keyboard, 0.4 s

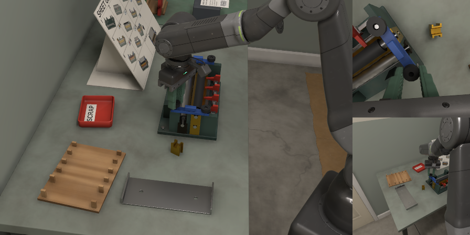R 38 783 1038, 0 100 0, -59 0 -81, 25. Base. Camera 901, 3 63 78, 100 -5 0

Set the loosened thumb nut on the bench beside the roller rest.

> a12 r29 s10 e25 x11
